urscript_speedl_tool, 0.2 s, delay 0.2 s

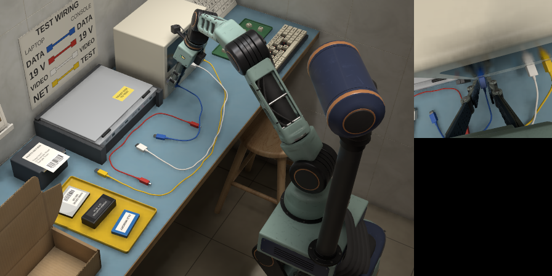R -58 1334 1738, -32 93 18, 49 0 87, 22. Base. Camera 1412, 2 68 74, 100 -4 0

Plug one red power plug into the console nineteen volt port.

speedl(in_tool([-0.002, -0.001, -0.014, 0.00, 0.00, 0.00]), a=5)
rq_move(205)
set_base([0.000, 0.000, 0.00])
